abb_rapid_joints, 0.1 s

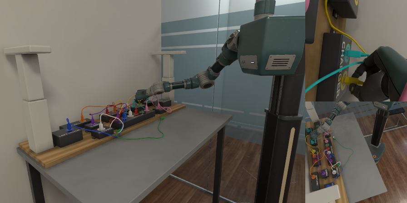R joints 18 46 -22 78 -9 -46 11, 601 -520 78, 15 -76 -63, 99 12 9, 0, tips 13 38 123, 16 59 125, 7 45 63, -10 43 57, -22 42 52. Torso joints 752. Base. Camera 546 821 402, -3 -97 -23, -100 3 -1
MoveAbsJ [17.8,46.5,-21.6,78.1,-9.2,-45.5,11.3], vmax, fine, tool0;
g_MoveTo 0.0;
Set_thumb [12.7,38.2,122.9];
Set_index [15.7,59.2,124.9];
Set_middle [6.8,44.8,62.8];
Set_ring [-10.2,42.7,56.6];
Set_little [-22.1,41.6,51.5];
Set_torso [752.3];
Set_base [0.0,0.0,0.0];

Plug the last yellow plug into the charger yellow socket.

MoveAbsJ [21.1,40.8,-20.8,74.4,-15.2,-54.9,14.7], vmax, fine, tool0;
Set_thumb [19.0,70.1,105.9];
Set_index [22.7,24.1,105.9];
Set_middle [6.7,44.8,62.6];
Set_ring [-10.3,42.9,56.3];
Set_little [-22.1,41.6,50.5];
Set_base [-0.1,0.2,0.0];
